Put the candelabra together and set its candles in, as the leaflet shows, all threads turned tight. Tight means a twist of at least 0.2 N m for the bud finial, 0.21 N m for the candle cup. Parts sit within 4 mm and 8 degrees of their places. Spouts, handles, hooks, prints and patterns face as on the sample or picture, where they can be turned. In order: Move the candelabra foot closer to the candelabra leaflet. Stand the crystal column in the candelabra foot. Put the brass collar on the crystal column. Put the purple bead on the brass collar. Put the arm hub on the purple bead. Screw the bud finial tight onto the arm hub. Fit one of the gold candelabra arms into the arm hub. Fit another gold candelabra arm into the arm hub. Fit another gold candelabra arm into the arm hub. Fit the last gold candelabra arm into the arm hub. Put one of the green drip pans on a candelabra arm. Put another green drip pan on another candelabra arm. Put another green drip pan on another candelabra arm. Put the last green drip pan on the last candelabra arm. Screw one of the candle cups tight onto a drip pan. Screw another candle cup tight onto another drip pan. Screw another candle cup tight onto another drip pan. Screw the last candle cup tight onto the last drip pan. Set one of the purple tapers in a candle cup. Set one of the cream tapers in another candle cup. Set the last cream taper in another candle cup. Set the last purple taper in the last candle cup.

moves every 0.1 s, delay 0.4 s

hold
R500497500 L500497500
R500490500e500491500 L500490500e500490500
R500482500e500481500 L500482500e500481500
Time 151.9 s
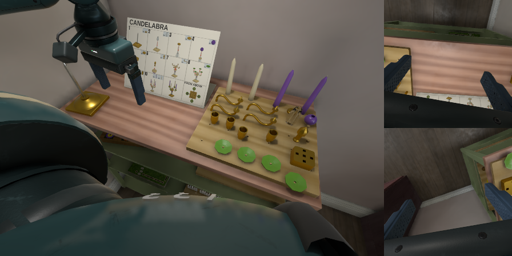C550 R619567266500600499414500551110e627522193 L456568333500600499414500550110e389518302 E531550

R500477500e500476500 L500477500e500477500
R500478500e500478500 L500478500e500478500
R500483500e500481500 L500483500e500482500
R500491500e500489500 L500491500e500490501
hold
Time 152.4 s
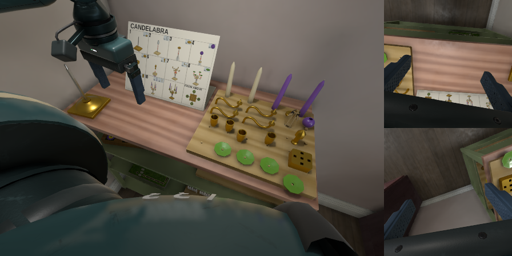C550 R619566266500600499414500551110e627523193 L456567333500600499414500550110e389519301 E531550

hold
R500500500
hold
L500500500500500500460
L496500503500500500460
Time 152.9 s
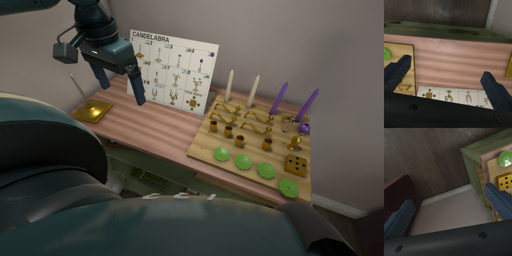C550 R619567266500600499414500551110e628522193 L457568333500600499414500550110e389518302 E531550

L490500507500500500460
L481500514501499499460e493496485
L472501519503498499460e492482475
L465501523504497499460e492479471
L460502527505496499460e494482473
L457504530506496499462e496486476
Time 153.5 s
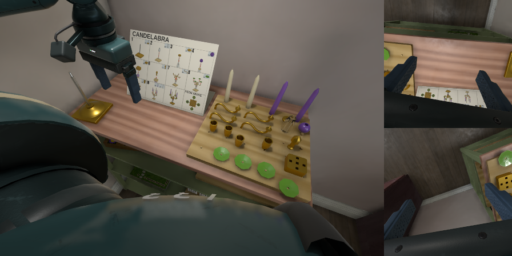C550 R619567266500600499414500551110e627522193 L455568334500600499414501550089e388520301 E531550

L456504531506496498500e497490480
L457505530506495498500
L456505530507495498500
L457506530507495498500
L457507531507495498500
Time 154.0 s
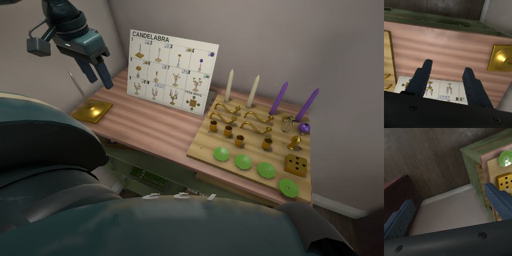C550 R619567266500600499414500551110e628522193 L436569347503600506411499546044e384512288 E531550

L458509531507495498500
L458510531507495498500
L459511531506495497500
L460513531506496497500
L462516530506496498500
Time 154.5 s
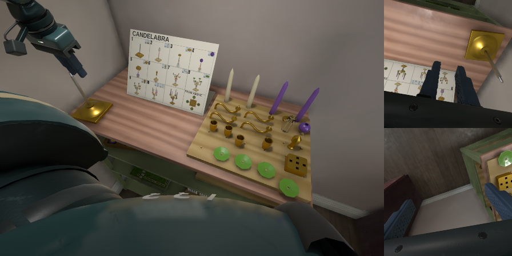C550 R619566266500600500414500551110e628522193 L413572363506598518407499537024e383511283 E531550

L466518528505496498500
L474517522503497498500
L484515515
L493509508501500500500
L498504503
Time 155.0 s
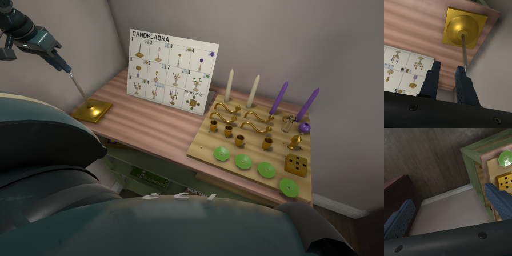C550 R619566266500600499414500551110e628522193 L391579379509595529405500530024e382518288 E531550

hold
hold
L501505502
L503511504
L504516505
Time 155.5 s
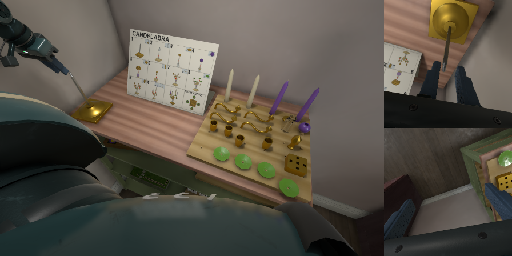C550 R619566266500600499414500551110e628522193 L383585386510594532404501528024e383524293 E531550

L504519506
L503520507
L503521507
L502521507
L502520507
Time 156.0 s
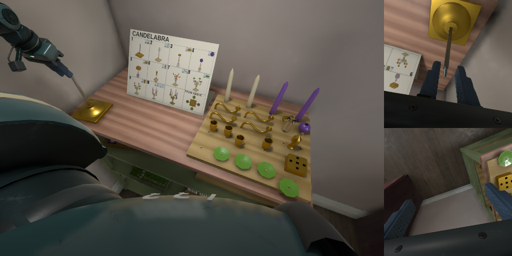C550 R619566266500600499414500551110e627522193 L384590387510594532404500528024e383525295 E531550

L501517506
L501514505
hold
L500502501
hold
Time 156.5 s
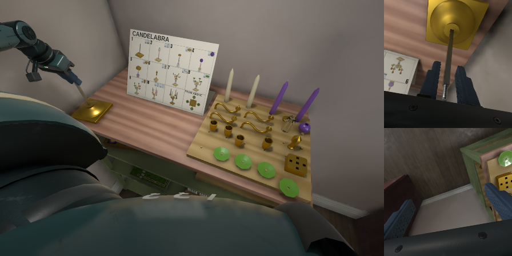C550 R619566266500600499414500551110e628522193 L386601391510594532404500528024e385530299 E531550

L500500500500500500476
hold
hold
hold
hold
hold
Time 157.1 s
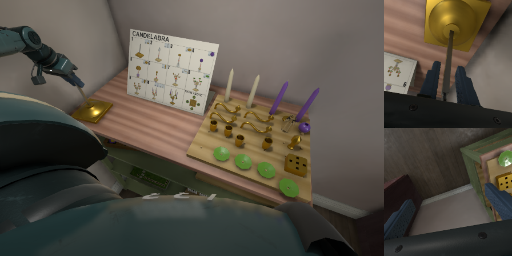C550 R619566266500600499414500551110e628522193 L386604392510594532404500528021e386533301 E531550

L499498500
L499495500
L499490500
L499483500
L499478500
L499474500
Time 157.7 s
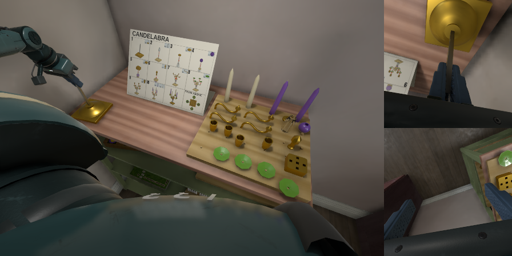C550 R619566266500600499414500551110e628522193 L386604392510594532404500528008e386532301 E531550

L501477500
L501476497
hold
hold
hold
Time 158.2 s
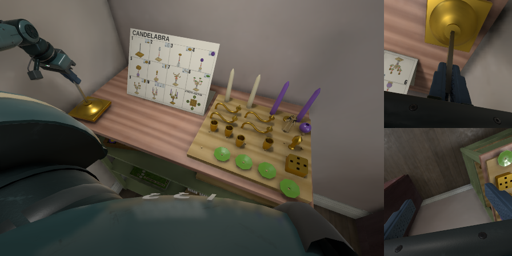C550 R619566266500600499414501551110e628522192 L386601392509595531404500528008e386532300 E531550

L505486497
L512480494500500500500
L525473489500501500500
L538470485501502499500
L548472482501503499500
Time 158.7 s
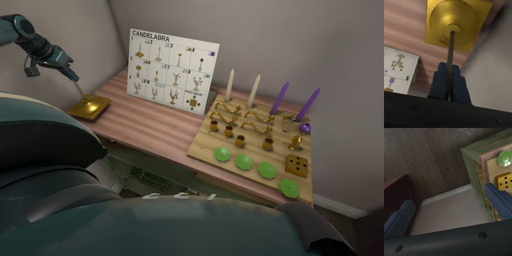C550 R619566266500600499414501551110e628522192 L386598392510594532404500528008e386531299 E531550

L551476481501504499500
L552479481501504500500
L552481481501504499500
L552484481501505499500
L553487481501505499500
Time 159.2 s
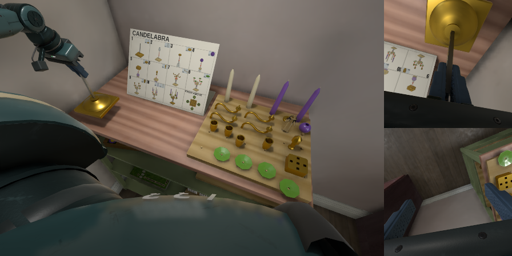C550 R619566266500600499414501551110e628522192 L403590386510595531405500530008e384526295 E531550

L554489481501505500500
L553490482501504499500
L553492482500504499500
L553494482500505499500
L553498481501505499500
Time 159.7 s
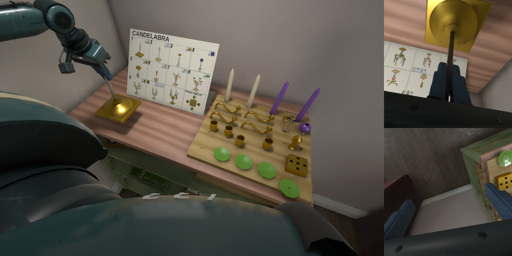C550 R619566266500600499414501551110e628522193 L430586377512594531407500537008e384525295 E531550

L551501481501505498500
L546507483501504498500
L538512485500504499500
L524512490
L511507494e507509506
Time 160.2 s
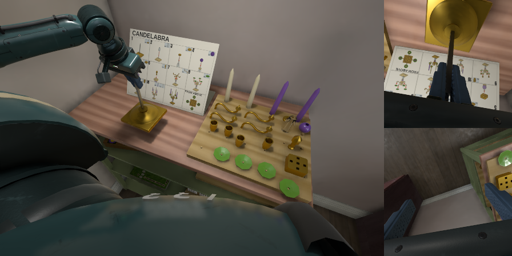C550 R619566266500600499414501551110e628522192 L457588368514594530410499544008e388535305 E531550

L502499498e502501502
Le501498501
hold
L500490497
L500491497
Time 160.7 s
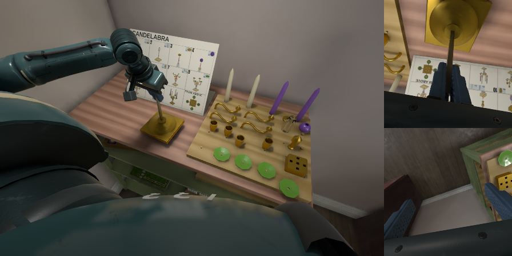C550 R619566266500600499414501551110e628522192 L471597363517594529412501548008e395547312 E531550

L500495497
L500498497501500500500
L501500497
L501499497
L500499497
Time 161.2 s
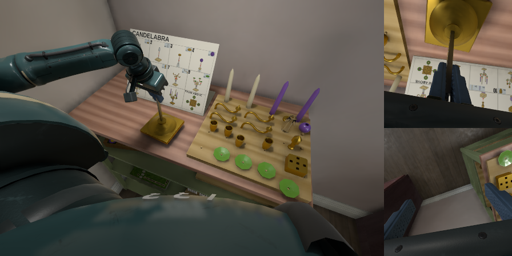C550 R619566266500600499414501551110e628522193 L472598363517594529412501548008e395547313 E531550

L499498498
L500497499
L500496499
L500496498
hold
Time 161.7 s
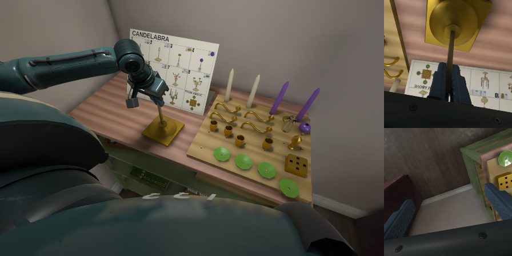C550 R619566266500600499414501551110e628522192 L472603363517594530412501548008e395548312 E531550

hold
L500493498
L501498498501500500512
hold
L501497498
L499502498499500501500
L498502498
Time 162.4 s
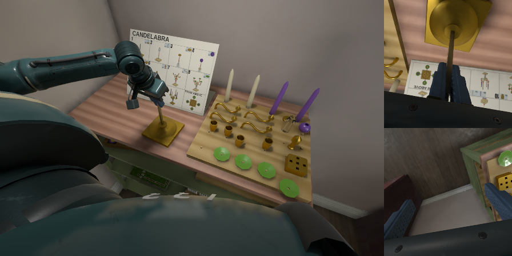C550 R619567266500600499414500551110e628522193 L472603363517594530412500548008e395548312 E531550

L497497494
L494491489
L491483483
L489476478
L492468478
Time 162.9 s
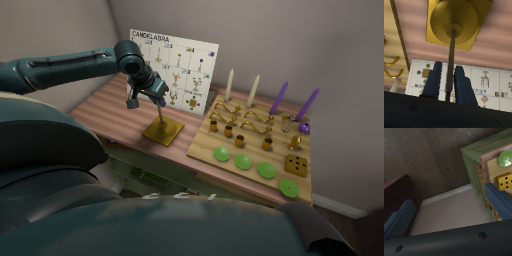C550 R619567266500600499414500551110e628522193 L472602363517594531412500548020e394548313 E531550

L497464481
L501469487
L502479492
L501490496
hold
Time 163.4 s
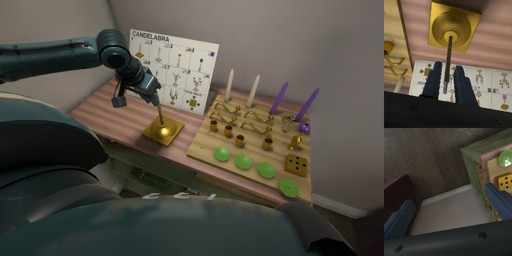C550 R619567266500600499414500551110e628522193 L468592354517594531412500548020e389538307 E531550

hold
L500500501
hold
hold
B500501503
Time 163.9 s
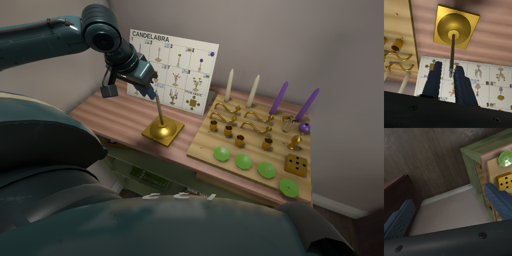C550 R619567266500600499414500551110e628522193 L468582350517594531412500548020e388536306 E531550

B500503511
B501507523
B502511535
B502515547
B502518557
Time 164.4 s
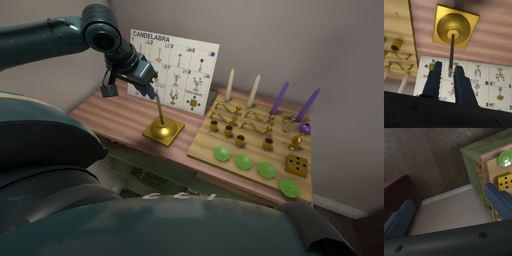C550 R619567266500600500414500551110e627522193 L468582350517594531412500548020e389536306 E531550

B502520565
B502522571
B502523575
B502524578
B502524579
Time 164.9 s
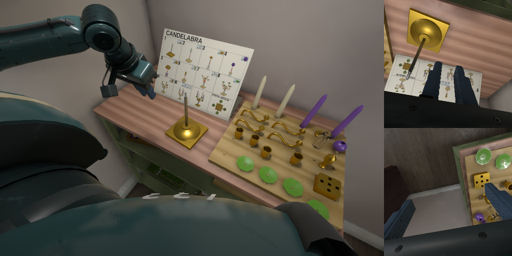C550 R619567266500600499414500551110e627522189 L468582350517594531412500548020e391536308 E531550

B501524577
B501523574
B502521569
B502518561
B502515551
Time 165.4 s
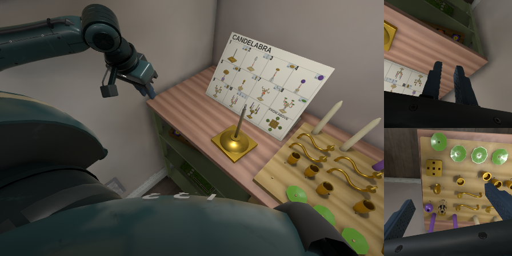C550 R619567266500600499414500551110e628522189 L468582350517594531412500548020e392536308 E531550

B501513542
B501510531
B501506519
hold
hold
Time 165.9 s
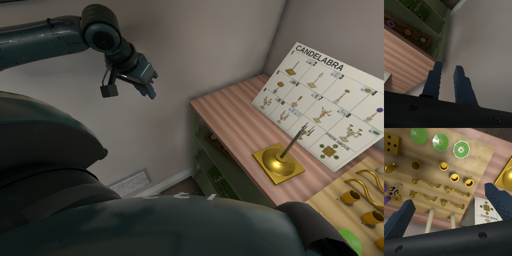C550 R619566266500600499414501551110e628522191 L468582350517594531412500548020e390536307 E531550

hold
hold
hold
hold
hold
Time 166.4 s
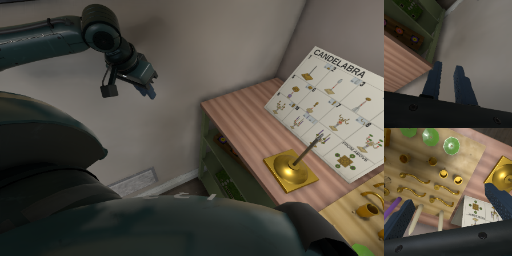C550 R619567266500600499414500551110e627522193 L468582350517594531412500548020e388536306 E531550

E497499
E480496
E451491
E417485
E386479
E363475
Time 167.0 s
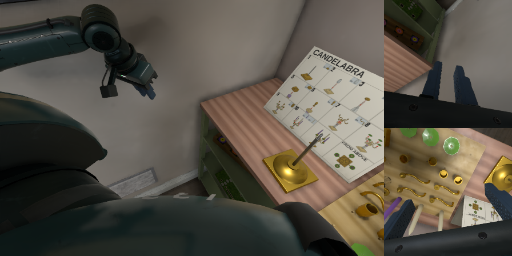C550 R619567267500600499413500550110e628522194 L467582350517594531412500548020e388536305 E530549

E352473
E354474
E368476
E393480
E427486
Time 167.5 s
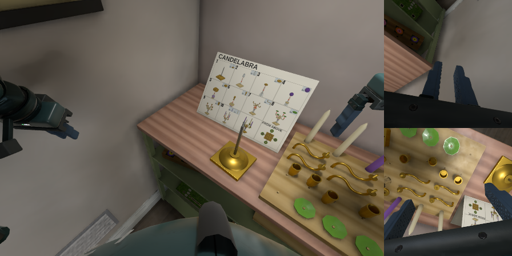C544 R585568319500600500400500501110e629524260 L413584317500594535400500499020e366538240 E501544

hold
hold
hold
hold
hold
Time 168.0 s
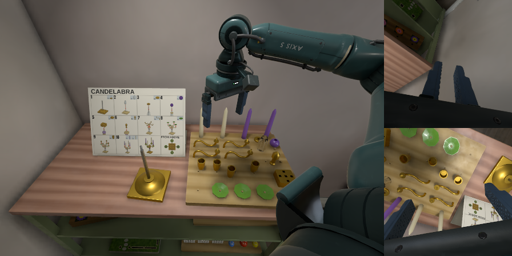C538 R519571350501600500417500444110e589527326 L378586251480594528418500442020e383540160 E467538

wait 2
R506501504500501500460
R514503509501503499460
R522508514504508498460
R528513517506512496464
R528517517508515495500
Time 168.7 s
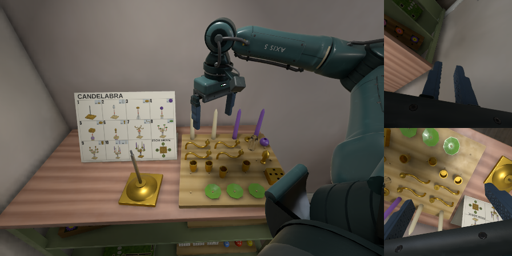C537 R515571351501600500419500442109e585527329 L377587247479594528421500439020e386540156 E465537

R526518515509516496500
R523519514509517496500
R521518513509517497500
R519518512510516497500
R519519512510516498500
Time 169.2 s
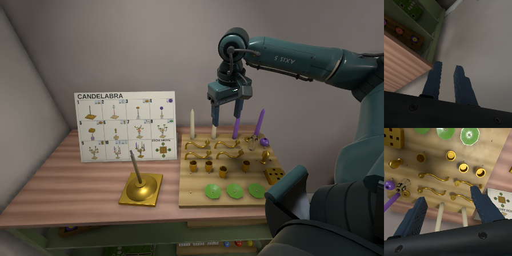C537 R527577359507599509409510459064e591531326 L377587247479594528421500439020e386540156 E465537

R519519511510516498500
R519519511510516498500
R517519511511516499500
R517520511512515500500
R517521511512515500500
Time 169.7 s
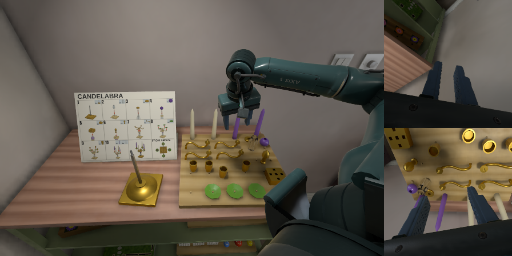C537 R538587365516596522402519490060e597537322 L377587247479594528421500439020e386540156 E465537

R517521511512515500500
R517521512512515501500
R518522512512514501500
R518524513513514502500
R518526514513514502500
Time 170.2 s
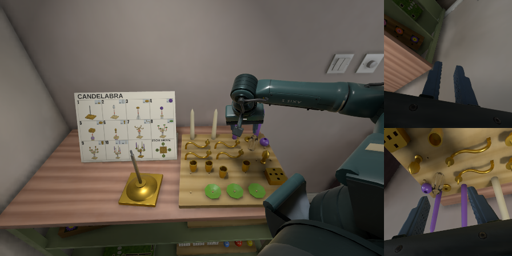C537 R547597371525590535404519520060e600540319 L377587247479594528421500439020e386540156 E465537

R519528516513513502500
R519529516512511502500
R515524513508507502500
R509516510504503501500
R504508505
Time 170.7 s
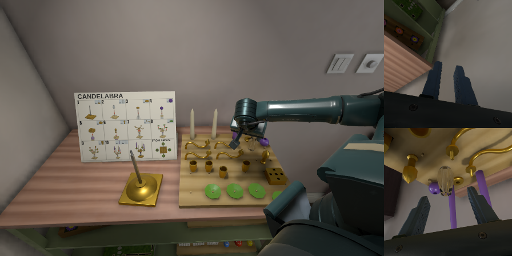C537 R557611379535581548414508550060e601542318 L377587247479594528421500439020e386540156 E465537

hold
hold
hold
R502503503
R504508506
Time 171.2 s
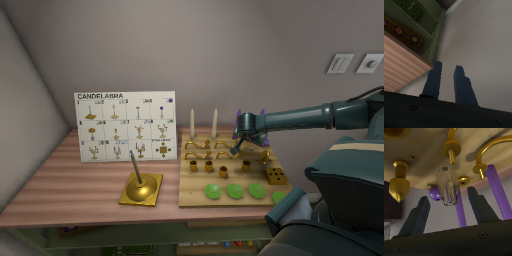C537 R563620384538576553419500558060e599543320 L377587247479594528421500439020e386540156 E465537

R506513509499501500500
R508515510
R508516511
R508516510
R507513509
R505510507
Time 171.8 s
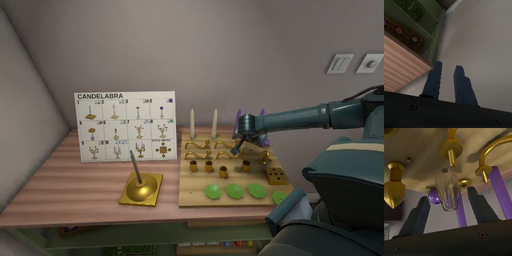C537 R565623387538577552419501559060e598544321 L377587247479594528421500439020e386540156 E465537

R502505504
R501502501
hold
R500500500500500500460
R500500500500500500460
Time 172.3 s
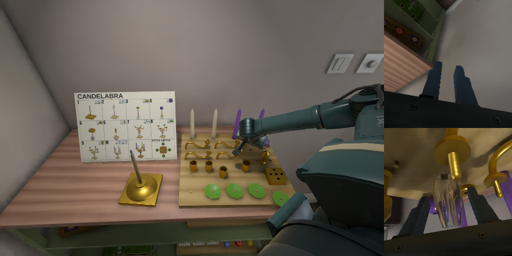C537 R568630391538577552419501559060e594545324 L377587247479594528421500439020e386540156 E465537

R500500500500500500460
R500500500500500500460
R500500500500500500490
R500500500500500500490
R500499500500500500490
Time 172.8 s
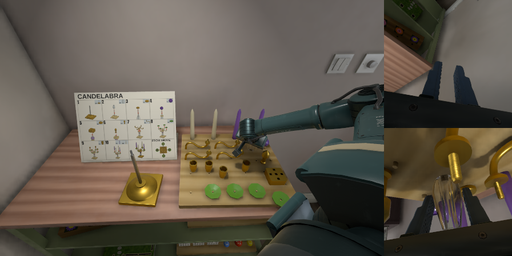C537 R569631391538577552419501559045e594545324 L377587247479594528421500439020e386540156 E465537

R500493500
R500486500
R500482500
R499483500
R499489500
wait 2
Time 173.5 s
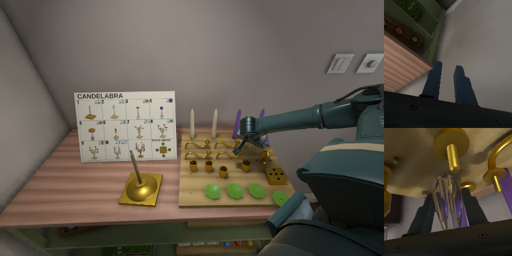C537 R569628391538577551419501559042e595544323 L377587247479594528421500439020e386540156 E465537

hold
R496494496
R490488492500499500500
R479480486
R469475482501498500500
R461473479501497500500
